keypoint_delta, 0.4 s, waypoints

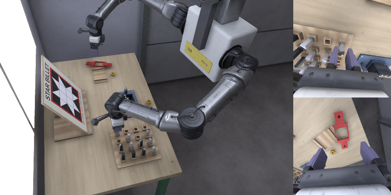R -237 895 1179, 0 100 0, 11 0 99, 94. L -78 956 656, 0 100 0, -28 0 96, 23. Camera 1034, 5 75 66, 100 -7 0

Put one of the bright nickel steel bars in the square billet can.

R500500500 L500505500504501487496501513
